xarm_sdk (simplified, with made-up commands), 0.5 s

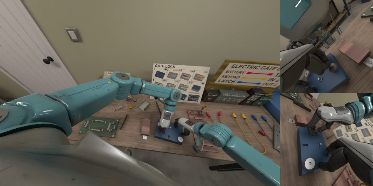R 397 -86 49, 1 0 -100, 59 81 1, 33, tips 17 24 124, 20 72 125, 4 73 125. L 363 19 52, -1 0 -100, 98 19 -1, 0, tips 12 -51 117, 22 -49 121, 4 -56 124. Base. Camera 102 36 619, 60 30 -75, 45 -89 0
right.set_servo_cartesian([397.2, -86.4, 49.1, 179.6, 0.7, 143.7])
right.set_gripper_position(295)
right.move_thumb(17.5, 24.3, 123.9)
right.move_index(20.4, 71.8, 125.1)
right.move_middle(4.0, 73.4, 125.3)
left.set_servo_cartesian([363.4, 19.3, 51.8, -179.4, 0.2, 100.9])
left.set_gripper_position(0)
left.move_thumb(12.3, -51.0, 116.8)
left.move_index(22.1, -49.1, 121.1)
left.move_middle(4.1, -56.4, 124.2)
base.move(0.0, 0.0, 0.0)

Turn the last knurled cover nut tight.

right.set_servo_cartesian([393.5, -90.4, 34.2, 180.3, 0.5, 143.8])
right.set_gripper_position(302)
right.move_thumb(15.6, 20.9, 124.7)
right.move_index(21.5, 69.8, 125.1)
right.move_middle(4.1, 70.5, 125.3)
left.set_servo_cartesian([368.2, 21.6, 51.2, -180.0, -0.3, 101.0])
left.set_gripper_position(4)
left.move_thumb(17.2, -51.5, 116.4)
left.move_index(20.6, -46.8, 120.2)
left.move_middle(4.4, -50.7, 122.0)
base.move(0.1, -0.1, 0.0)
